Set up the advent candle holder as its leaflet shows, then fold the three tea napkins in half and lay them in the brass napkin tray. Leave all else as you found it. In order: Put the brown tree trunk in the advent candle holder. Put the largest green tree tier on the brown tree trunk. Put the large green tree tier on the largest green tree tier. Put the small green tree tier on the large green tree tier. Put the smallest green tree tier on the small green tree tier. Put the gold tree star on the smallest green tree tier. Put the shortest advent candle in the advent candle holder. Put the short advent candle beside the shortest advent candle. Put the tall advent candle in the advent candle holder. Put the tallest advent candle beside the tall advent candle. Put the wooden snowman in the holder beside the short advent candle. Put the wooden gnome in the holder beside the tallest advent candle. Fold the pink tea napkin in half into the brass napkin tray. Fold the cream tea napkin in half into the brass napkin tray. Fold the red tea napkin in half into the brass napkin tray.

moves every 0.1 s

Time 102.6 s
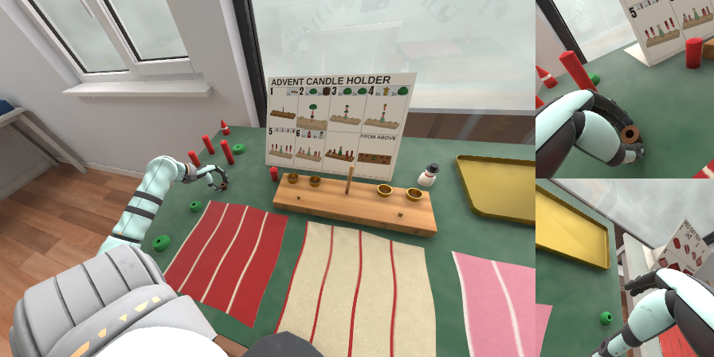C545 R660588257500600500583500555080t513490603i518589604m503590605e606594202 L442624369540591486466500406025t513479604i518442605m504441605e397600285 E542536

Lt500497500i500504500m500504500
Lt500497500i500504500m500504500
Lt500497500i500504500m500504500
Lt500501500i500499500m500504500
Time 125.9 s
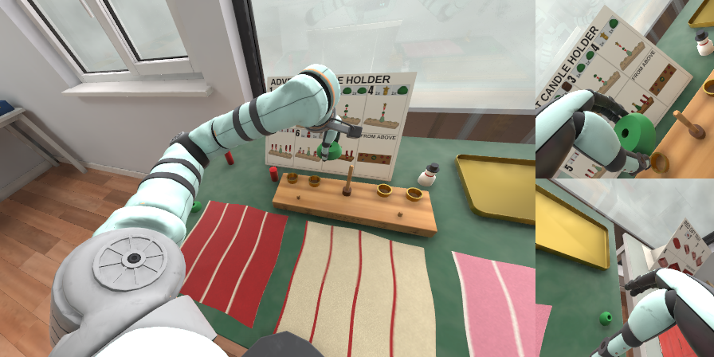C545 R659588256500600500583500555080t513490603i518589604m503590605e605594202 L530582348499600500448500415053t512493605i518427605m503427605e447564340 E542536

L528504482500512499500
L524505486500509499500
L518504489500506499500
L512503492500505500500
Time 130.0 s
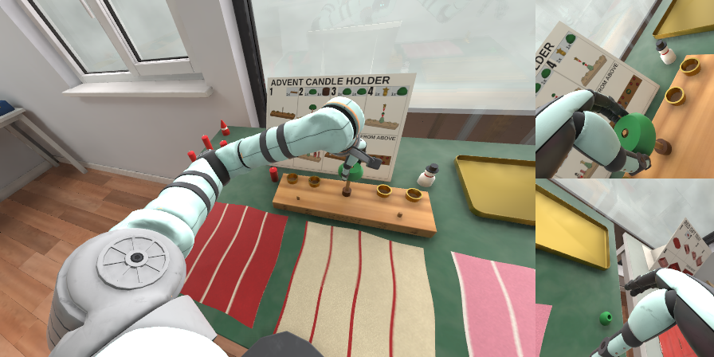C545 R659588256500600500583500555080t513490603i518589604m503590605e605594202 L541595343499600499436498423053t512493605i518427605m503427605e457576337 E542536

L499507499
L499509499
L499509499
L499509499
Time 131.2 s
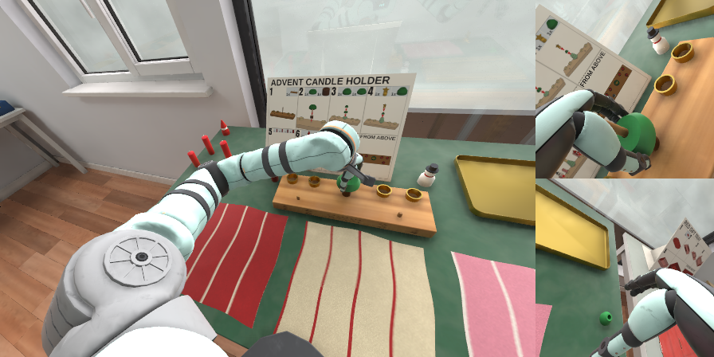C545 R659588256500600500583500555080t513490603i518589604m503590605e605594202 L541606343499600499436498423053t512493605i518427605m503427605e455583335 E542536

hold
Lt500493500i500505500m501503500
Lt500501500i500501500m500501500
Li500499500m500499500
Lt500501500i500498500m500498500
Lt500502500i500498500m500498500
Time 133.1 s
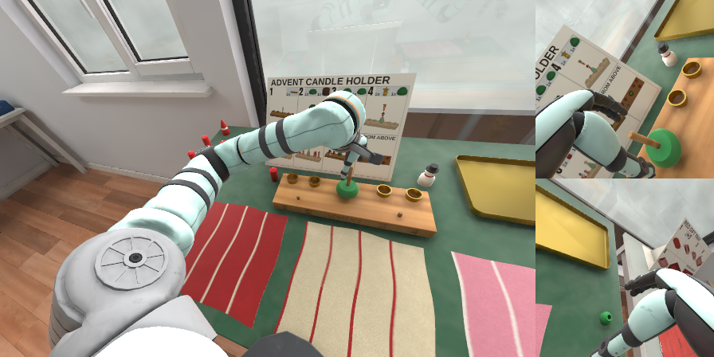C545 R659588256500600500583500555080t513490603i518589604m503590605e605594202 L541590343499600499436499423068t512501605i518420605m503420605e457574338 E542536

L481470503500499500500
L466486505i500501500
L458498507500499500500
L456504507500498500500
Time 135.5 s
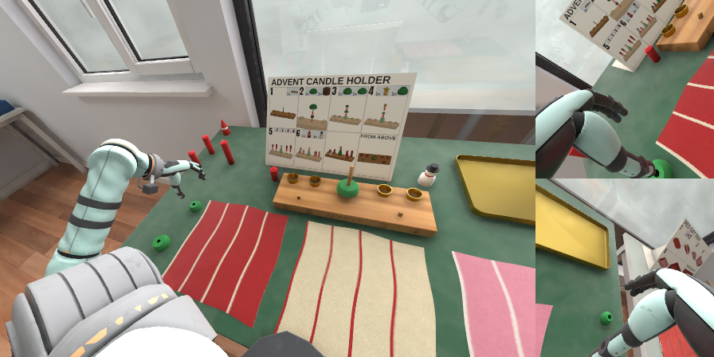C545 R660588257500600500583500555080t513490603i518589604m503590605e606594203 L428600349501600501443501418066t513500605i518421605m503421605e388592274 E542536

L457507487e500505474
L459509482e501506472
L464511476e503506468
L470513470e506507465
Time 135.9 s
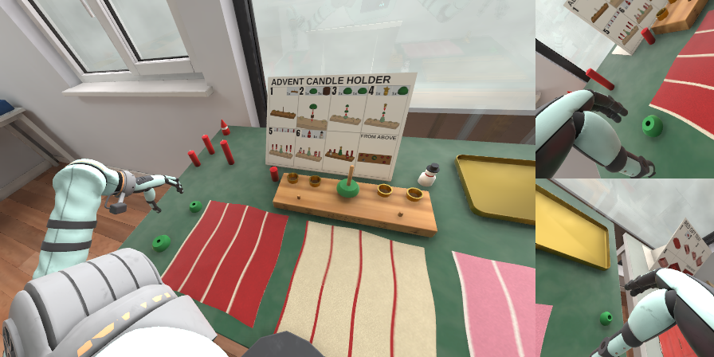C545 R660588257500600500583500555080t513490603i518589604m503590605e606594203 L411605340500600501443501418066t513500605i518421605m503421605e389595261 E542536

L476514465e510509462
L482515462e513509462
L487514466e514507467
L490511472e513505473
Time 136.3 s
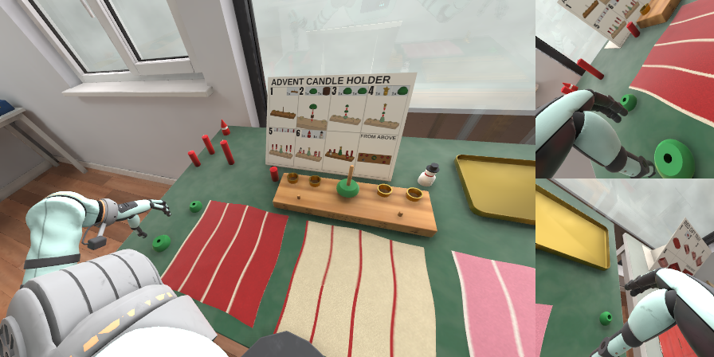C545 R660588257500600500583500555080t513490603i518589604m503590605e606594203 L404611325500600501443501418066t513500605i518421605m503421605e394599244 E542536

L492508478
L495506485
L497502492
hold
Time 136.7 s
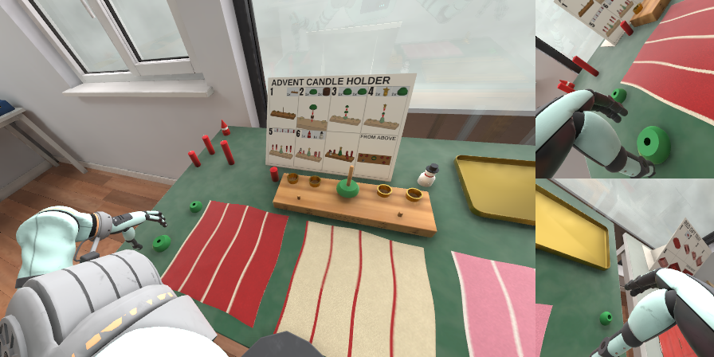C545 R660588257500600500583500555080t513490603i518589604m503590605e606594203 L402614320500600500443500418066t513500605i518421605m503421605e398600237 E542536

hold
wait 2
L500501499
L500503499
L500505500
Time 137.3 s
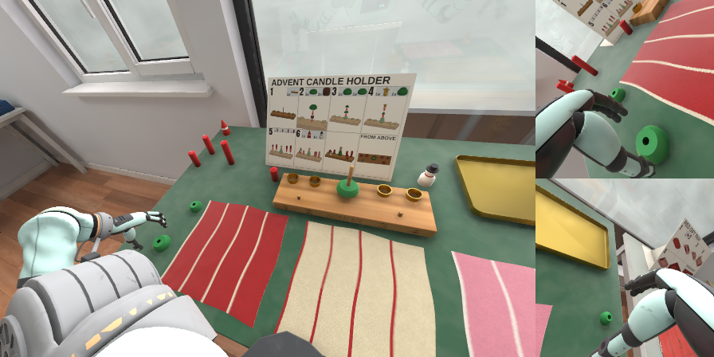C545 R660588257500600500583500555080t513490603i518589604m503590605e606594203 L402615320500600500443500418066t513500605i518421605m503421605e398600237 E542536

L500507500
L500509499
L500511498
L500512499e510510502
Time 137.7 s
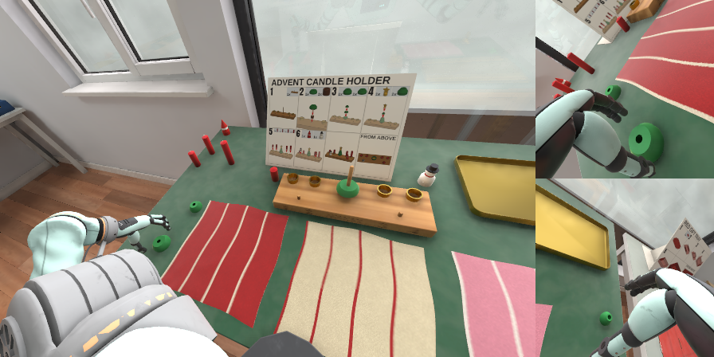C545 R660588257500600500583500555080t513490603i518589604m503590605e606594203 L402619320500600500443500418066t513500605i518421605m503421605e401603237 E542536

L500511499e510510503
L500510499
L500508499
L499505499
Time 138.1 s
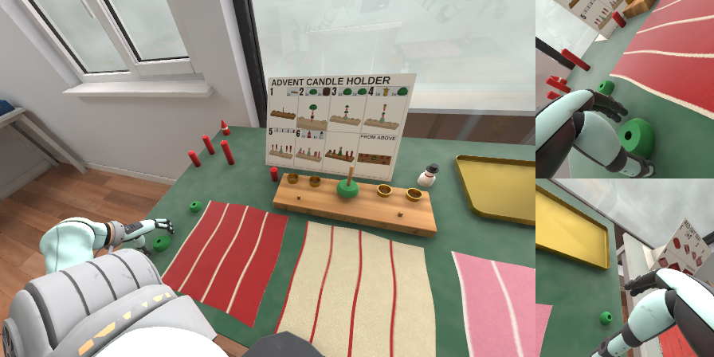C545 R660588257500600500583500555080t513490603i518589604m503590605e606594203 L402624319500600500443500418066t513500605i518421605m503421605e405607237 E542536

L499503499
hold
hold
L500499500t500497500i500503500m500503500
Lt500495500i500506500m500505500
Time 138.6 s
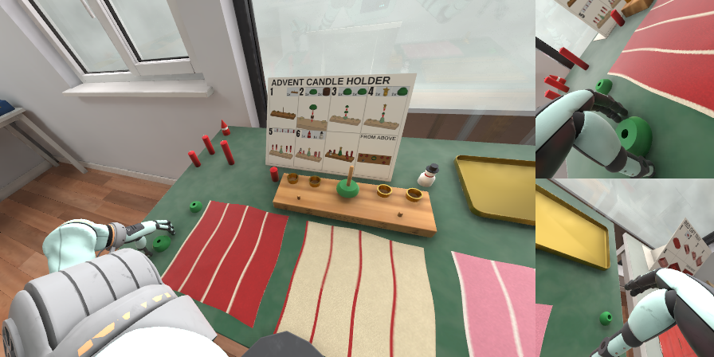C545 R660588257500600500583500555080t513490603i518589604m503590605e606594203 L402625319500600500443500418066t513500605i518421605m503421605e406607237 E542536

Lm500505500
L499499499t500495500i500506500m500505500
Lt500496500i500506500m500505500
Lt500496500i500505500m500505500
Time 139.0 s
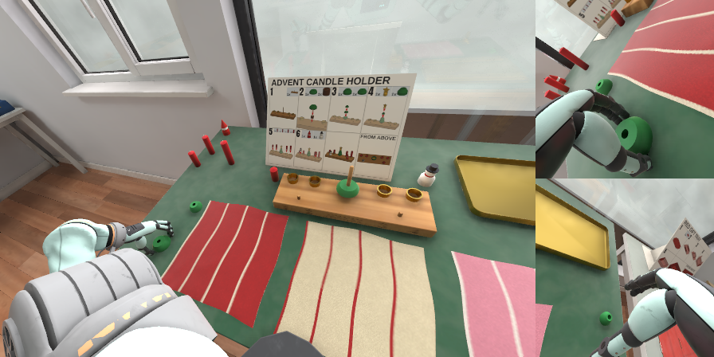C545 R660588257500600500583500555080t513490603i518589604m503590605e606594203 L402625320500600500443500418055t513494605i518428605m503426605e406607237 E542536

Lt500496500i500505500m500505500
Lt500496500i500505500m500505500
Lt500501500i500502500m500505500
Li499500500m500505500
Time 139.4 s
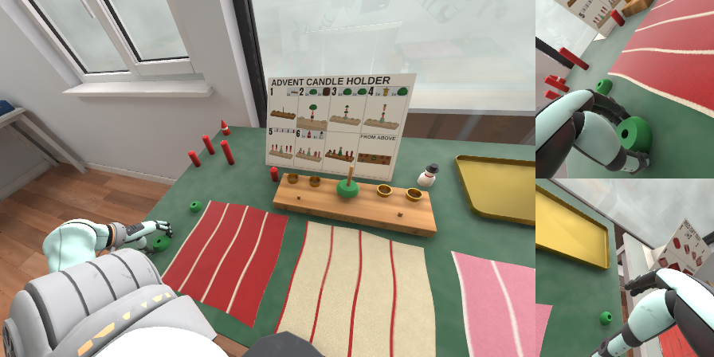C545 R660588257500600500583500555080t513490603i518589604m503590605e606594203 L402625320500600500443500418047t513492605i518432605m503433605e406607237 E542536

Lt500499500i500501500m500499500
Lt500492500i500504500m501500500
Lt500486499i500507500m500501500
Lt500484498i500509499m500504499
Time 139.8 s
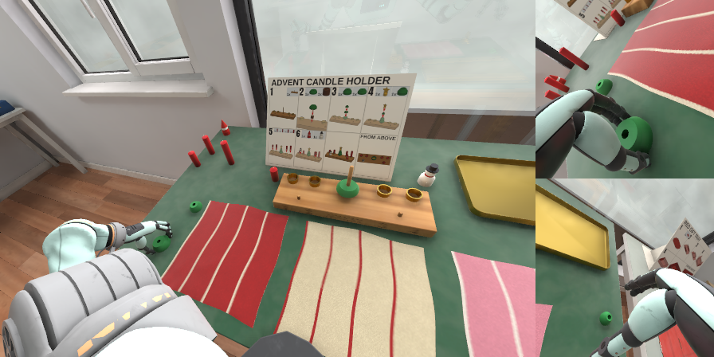C545 R660588257500600500583500555080t513490603i518589604m503590605e606594203 L402625320500600500443500418046t513492605i518433605m504433605e406607237 E542536

Lt501486499
Lt501486498i499511498m500506499
Lm500506499
hold
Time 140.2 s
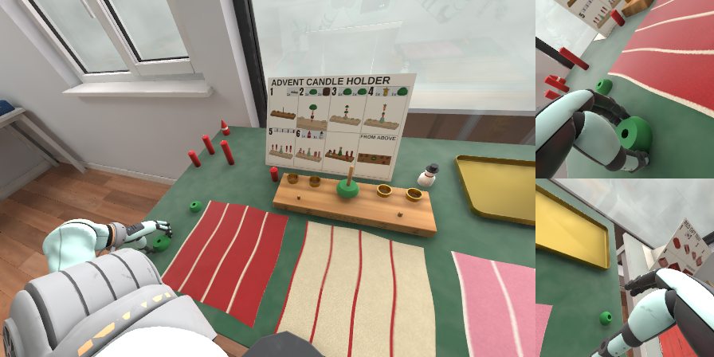C545 R660588257500600500583500555080t513490603i518589604m503590605e606594203 L402625320500600500443500418044t513490605i518433605m503433605e406607237 E542536

hold
hold
L499497499
L500495499
L500492500
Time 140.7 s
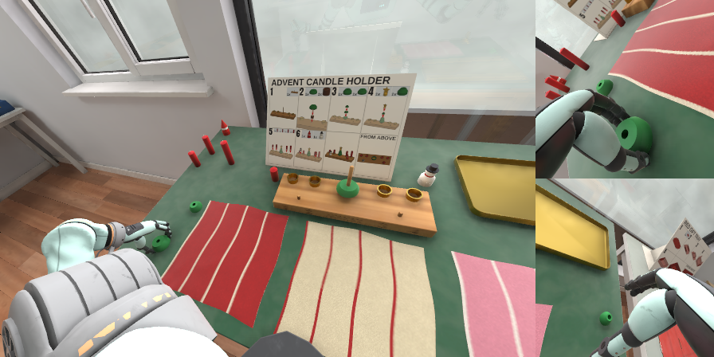C545 R660588257500600500583500555080t513490603i518589604m503590605e606594203 L402625319500600500443500418044t513491604i517434605m503434605e405607237 E542536

L499488500
L499479499e487489502
L501471501e482485504
L505468511e477482512
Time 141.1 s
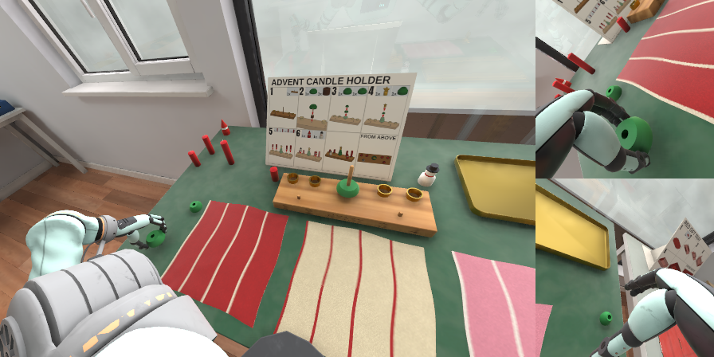C545 R660588257500600500583500555080t513490603i518589604m503590605e606594203 L402616320499600500443500418044t513491604i517434605m503434605e399602238 E542536

L510468521e475481524
L513476530e479486535
L517484537e484492541
L521487537e489494542
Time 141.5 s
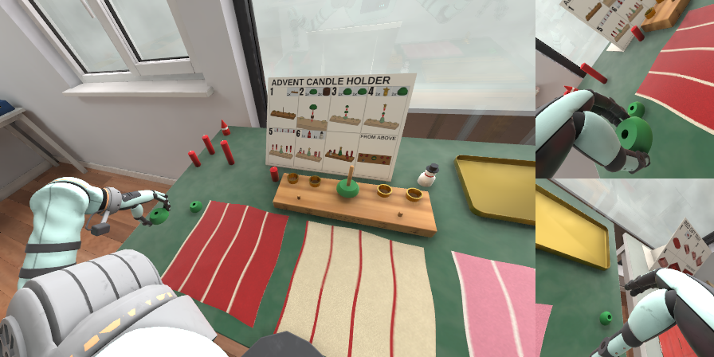C545 R660588257500600500583500555080t513490603i518589604m503590605e606594203 L408605333500600499443499418044t513491604i517434605m503434605e390595252 E542536

L525488535e493494541
L530488529e497495539
L536488524e499495537
L540489518e500494534
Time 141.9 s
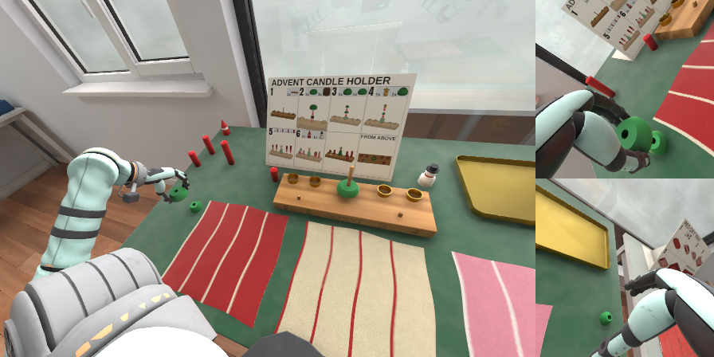C545 R660588257500600500583500555080t513490603i518589604m503590605e606594203 L422601347499600499443499418044t513491604i517434605m503434605e387592269 E542536

L542489513e501493532
L543490510e502492532
L544491508e504491533
L544491507e506490534
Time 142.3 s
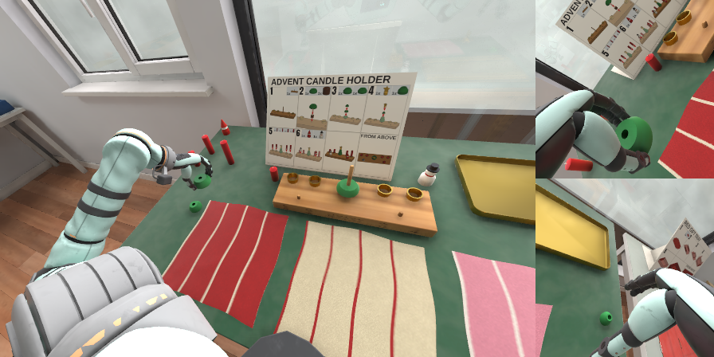C545 R659588256500600500583500555080t513490603i518589604m503590605e606594202 L441597352499600500443499418044t513491604i517434605m503434605e387587283 E542536

L544490506500500499500e508487536
L544490504e510485537
L544490503
L545490502
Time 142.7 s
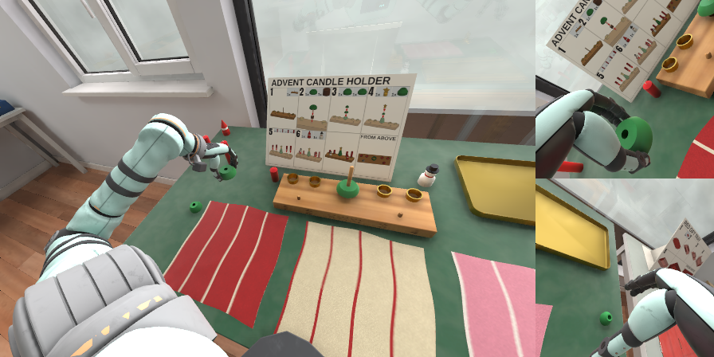C545 R660588257500600500583500555080t513490603i518589604m503590605e606594202 L461594355499600499443499418044t513491604i517434605m503434605e391580299 E542536

L545490500
L545490499501502499500e519478536
L545490497e522476535
L545490495500502499500e525473534
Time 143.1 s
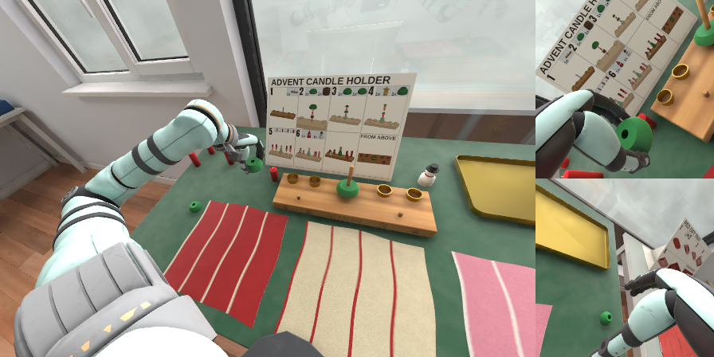C545 R659588256500600500583500555080t513490603i518589604m503590605e605594202 L479590355499600500442499419044t513491604i517434605m503434605e399568315 E542536

L545490493500503499500e529473532
L544490492e532480530
L543490491500502498500e538493528
L544490491500503498500e542506526
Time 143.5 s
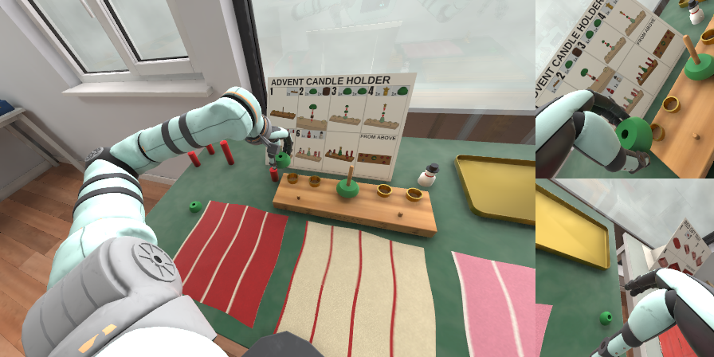C545 R659588256500600500583500555080t513490603i518589604m503590605e605594202 L500586351499600500440499420044t513491604i517434605m503434605e413558329 E542536

L545490490500503498500e548511524
L545491490500503499500e551513521
L546493489500503499500
L546496489
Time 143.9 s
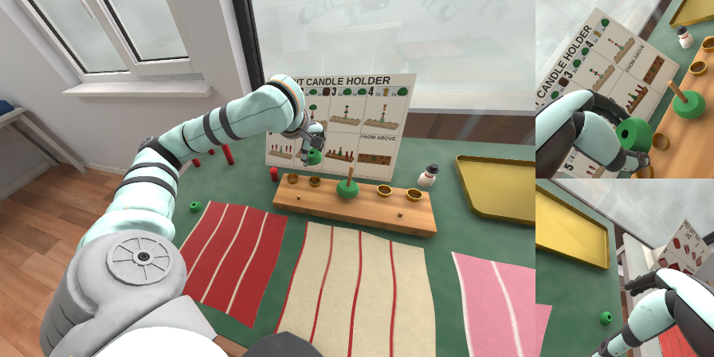C545 R659588256500600500583500555080t513490603i518589604m503590605e605594202 L518584348499600499437499422044t513491604i517434605m503434605e435562338 E542536

L544500490501502499500
L538503491
L531504491
L523503493
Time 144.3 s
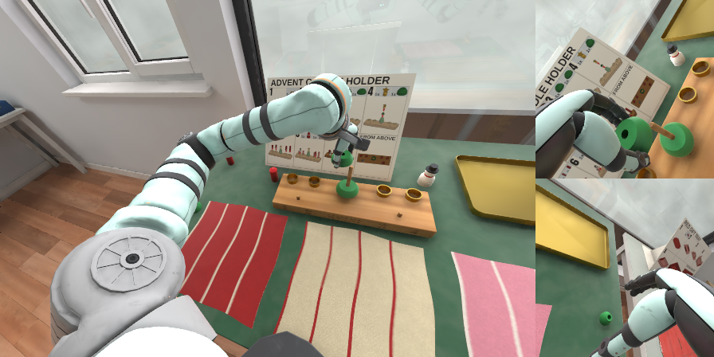C545 R659588256500600500583500555080t513490603i518589604m503590605e605594202 L537585344499600500436500423044t513491604i517434605m503434605e452565340 E542536

L516502495500500499500
L508500497
hold
hold
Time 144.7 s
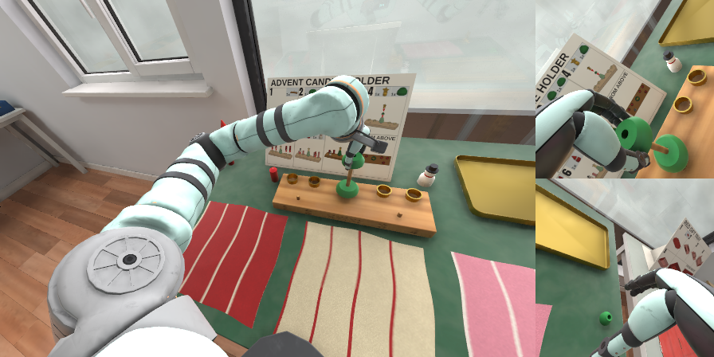C545 R659588256500600500583500555080t513490603i518589604m503590605e605594202 L542586343500600500436500423044t513491604i517434605m503434605e457566340 E542536

L499499499
hold
hold
L499500499
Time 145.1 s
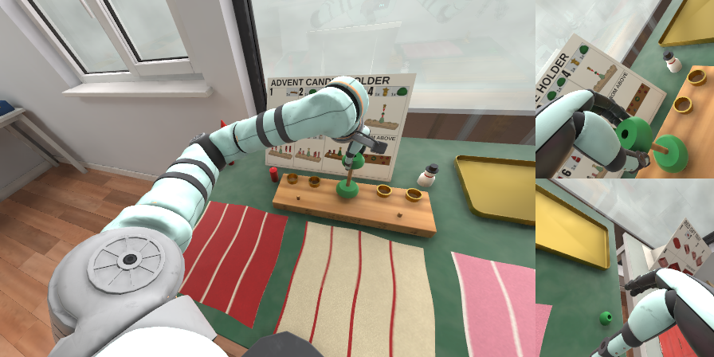C545 R659588256500600500583500555080t513490603i518589604m503590605e605594202 L542587343500600500436500423044t513491604i517434605m503434605e457566340 E542536

L498502498500500501500
L498503498
L499503499
L499502499
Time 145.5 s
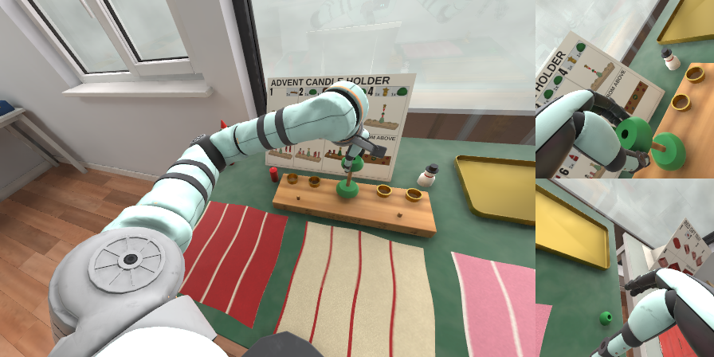C545 R659588256500600500583500555080t513490603i518589604m503590605e605594202 L542588343499600500436499423044t513491604i517434605m503434605e457567340 E542536

L499501500
L499501500e502507499
L499501499
L499501499
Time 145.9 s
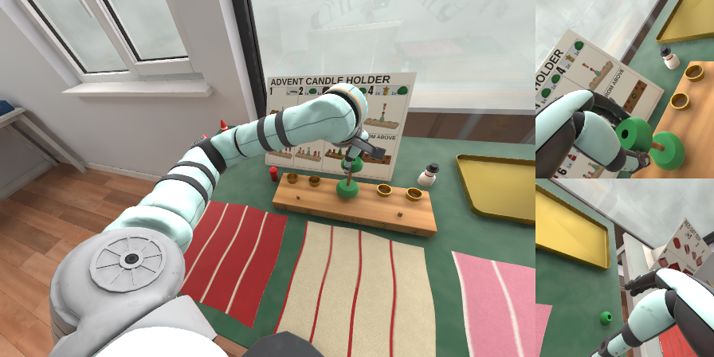C545 R659588256500600500583500555080t513490603i518589604m503590605e605594202 L541589343499600500436499423044t513491604i517434605m503434605e457569340 E542536

L499501499
L499501499
L499502499
L500503499
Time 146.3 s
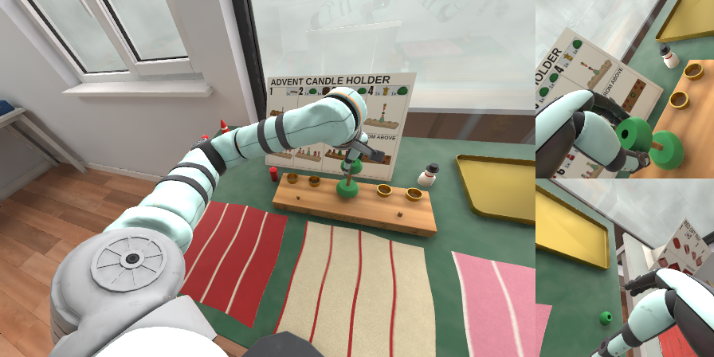C545 R659588256500600500583500555080t513490603i518589604m503590605e605594202 L541591343499600500436499423044t513491604i517434605m503434605e457570340 E542536

L500503499
L499502499
L499502499
L499503499
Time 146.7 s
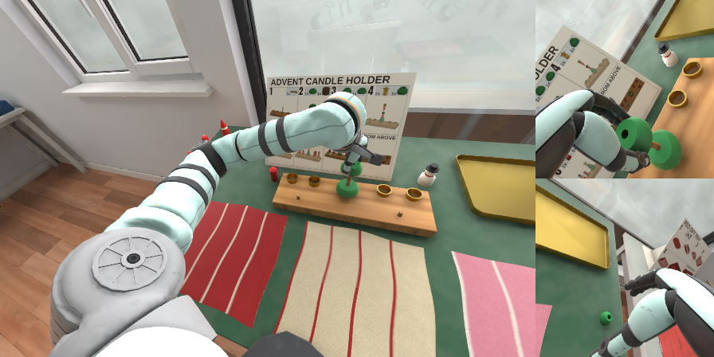C545 R659588256500600500583500555080t513490603i518589604m503590605e605594202 L542593343499600500436499423044t513491604i517434605m503434605e456571339 E542536

L499503500
hold
L499499499
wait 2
L499500499
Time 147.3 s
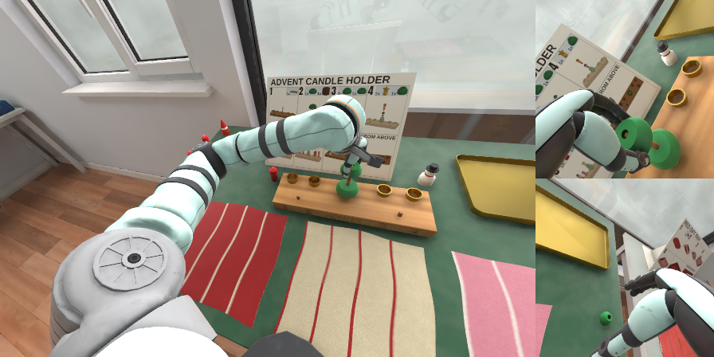C545 R659588256500600500583500555080t513490603i518589604m503590605e605594202 L541594343499600500436499423044t513491604i517434605m503434605e456572339 E542536

L499502499
L499504499
L499505499
L499507499
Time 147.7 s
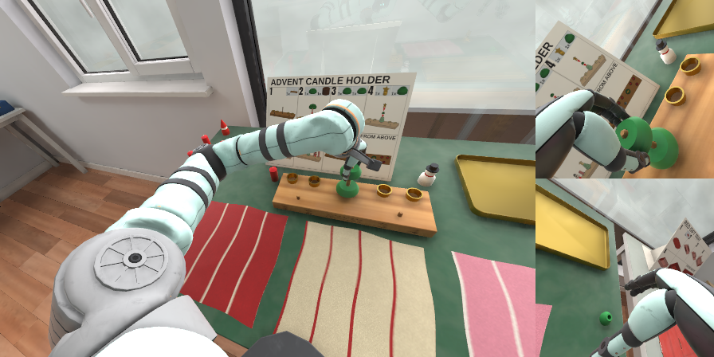C545 R659588256500600500583500555080t513490603i518589604m503590605e605594202 L541596343499600500436499423044t513491604i517434605m503434605e456573338 E542536

L499509500
L499509499
L499509499
L499509499
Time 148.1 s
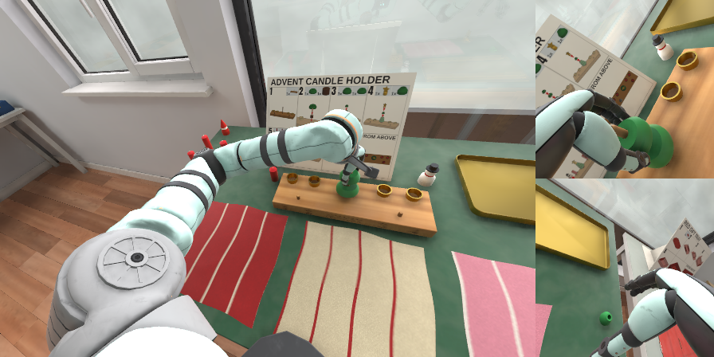C545 R659588256500600500583500555080t513490603i518589604m503590605e605594202 L541601343499600500436499423044t513491604i517434605m503434605e455576338 E542536

L499509499
L500508499
L499506499
L499504499
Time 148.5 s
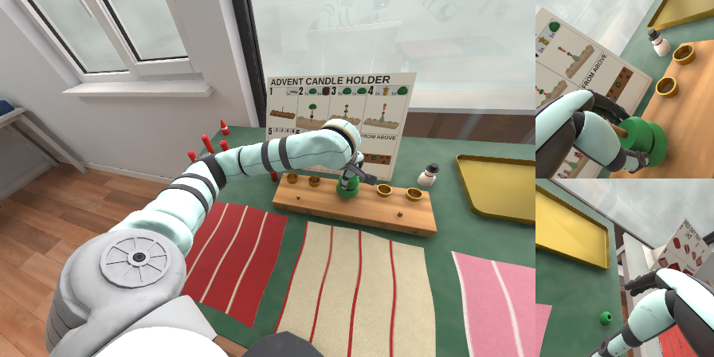C545 R659588256500600500583500555080t513490603i518589604m503590605e605594202 L541605343499600500436499423044t513491604i517434605m503434605e454578337 E542536

L499503500
hold
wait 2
Lt501492500i500505500m500502500
Lt499500500i500501500m500501500
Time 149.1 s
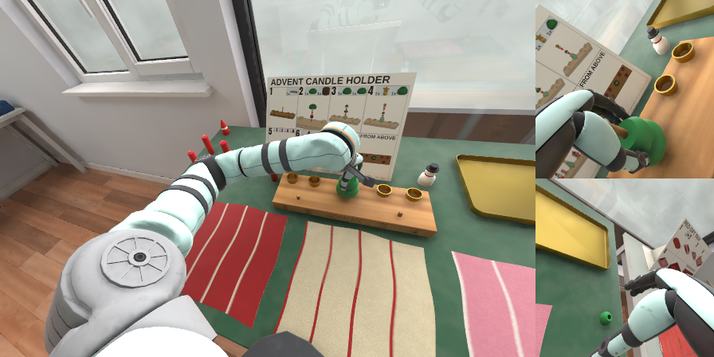C545 R659588256500600500583500555080t513490603i518589604m503590605e605594202 L541606343499600500436499423044t513491604i517434605m503434605e454579336 E542536

Lt500501500i500499500m500499500
Lt500501500i500498500m500498500
Lt500502500i500498500m500497500
Lt500502500i500497500m500497500
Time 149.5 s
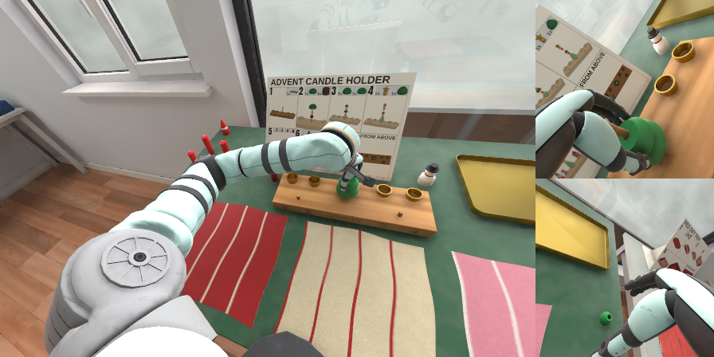C545 R659588256500600500583500555080t513490603i518589604m503590605e605594202 L541606343499600500436499423049t513493605i518431605m503431605e454579336 E542536

Lt500506500i500493500m500493500
Lt500504500
hold
hold
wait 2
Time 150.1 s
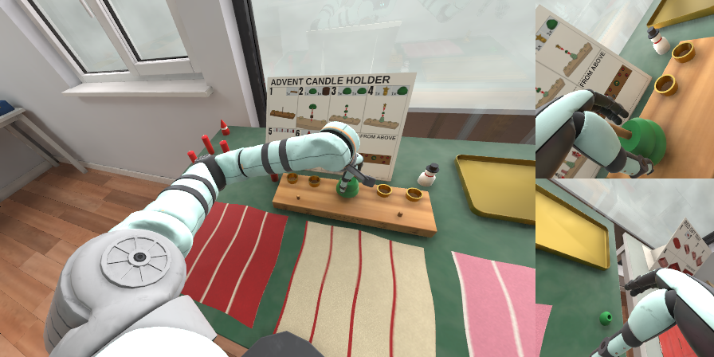C545 R659588256500600500583500555080t513490603i518589604m503590605e605594202 L541606343499600500436499423060t513497605i518425605m503425605e454579336 E542536

L499492499m501499500
L499484499
L500477499
L500470499
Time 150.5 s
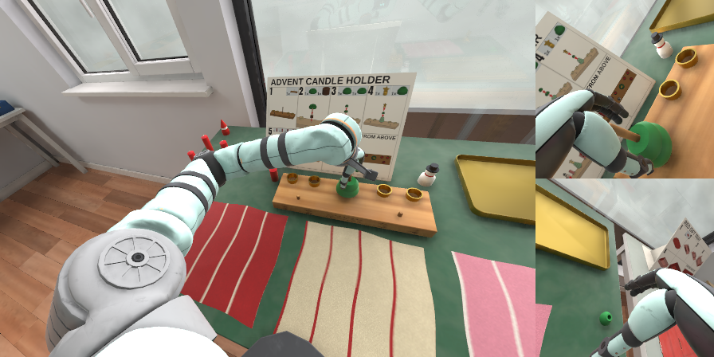C545 R659588256500600500583500555080t513490603i518589604m503590605e605594202 L541602343499600500436499423060t513498604i518425605m504424605e455575338 E542536

L499462499t500499500
L496459500
L482470502500499500500
L467484505500498500500e471491501
